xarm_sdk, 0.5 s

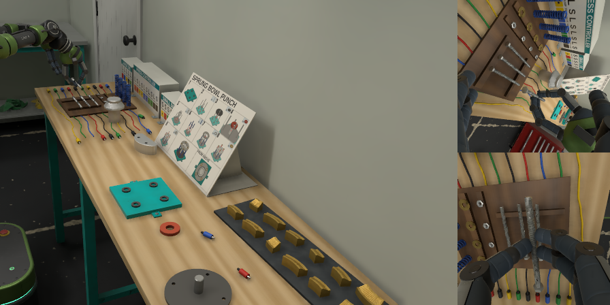R 499 46 122, 14 0 -99, -99 -5 -14, 2, tips 0 -10 144, 12 9 146, -12 9 146. L 492 193 177, 49 -62 -61, 43 -43 79, 126, tips 0 75 145, 12 -74 147, -12 -74 147. Base. Camera 83 -1884 783, 47 77 -44, 87 -48 9
right.set_servo_cartesian([498.9, 46.1, 122.1, -171.9, -0.1, -87.3])
right.set_gripper_position(14)
right.move_thumb(0.0, -10.0, 144.4)
right.move_index(11.5, 9.1, 146.1)
right.move_middle(-11.5, 9.2, 146.2)
left.set_servo_cartesian([492.4, 193.4, 176.8, 127.5, 3.1, 41.0])
left.set_gripper_position(850)
left.move_thumb(0.0, 75.2, 145.4)
left.move_index(11.5, -74.1, 146.5)
left.move_middle(-11.5, -74.1, 146.5)
base.move(0.0, 0.0, 0.0)

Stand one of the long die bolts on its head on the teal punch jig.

right.set_servo_cartesian([502.3, 45.2, 125.0, -171.8, -0.2, -87.3])
right.set_gripper_position(0)
right.move_thumb(0.0, 3.7, 137.9)
right.move_index(11.5, -2.3, 141.0)
right.move_middle(-11.5, -2.2, 141.0)
left.set_servo_cartesian([492.2, 194.4, 176.7, 127.5, 3.1, 41.0])
base.move(0.0, -3.0, 0.0)
